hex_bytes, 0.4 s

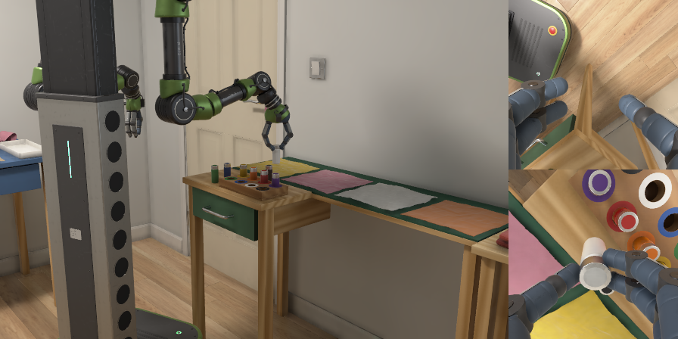R 82 396 1958, 0 100 0, -99 0 -12, 18, tips 0 -18 145, 12 17 146, -12 17 146. L -476 384 2183, 0 100 0, 14 0 99, 45, tips 0 32 146, 12 -30 147, -12 -30 147. Base. Camera 1337, 0 24 97, 100 0 0

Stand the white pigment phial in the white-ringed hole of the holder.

950A49803800800800FA4800800800800800800800800800800800800800800800A34800800800800800800800800800800800800
